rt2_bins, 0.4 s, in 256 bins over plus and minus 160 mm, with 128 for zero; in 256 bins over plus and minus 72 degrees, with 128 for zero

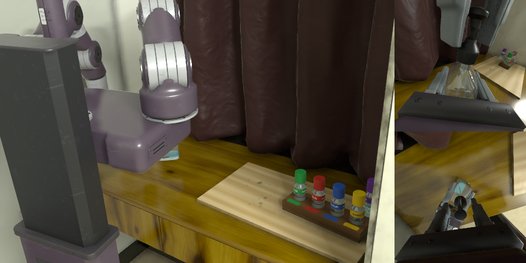R 459 95 223, 0 -1 -100, -35 -94 1, 50. L 466 81 137, 51 -85 -14, -85 -52 1, 55. Base. Camera -734 -704 770, 79 44 -42, 46 -88 -6

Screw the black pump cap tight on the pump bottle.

0 128 128 115 128 129 127 119 128 128 128 128 128 128 130 128 128 128
